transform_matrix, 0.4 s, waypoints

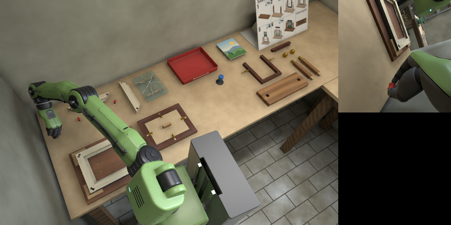R 408 -552 872, 42 20 -88, -42 91 1, 4, tips 15 34 124, 15 61 125, 7 45 64, -10 42 57. Base. Camera 121 163 1922, -21 -50 -84, -93 38 1
matrix: -0.802 -0.420 0.425 0.408 -0.368 0.908 0.203 -0.552 -0.471 0.006 -0.882 0.872; gripper: 0.004; thumb: 0.015 0.034 0.124; index: 0.015 0.061 0.125; middle: 0.007 0.045 0.064; ring: -0.010 0.042 0.057
base: 0.000 0.000 0.000

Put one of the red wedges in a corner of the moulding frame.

matrix: -0.802 -0.420 0.425 0.407 -0.368 0.908 0.202 -0.552 -0.471 0.006 -0.882 0.970; gripper: 0.000; thumb: 0.015 0.040 0.123; index: 0.016 0.055 0.123; middle: 0.006 0.045 0.064; ring: -0.010 0.041 0.057
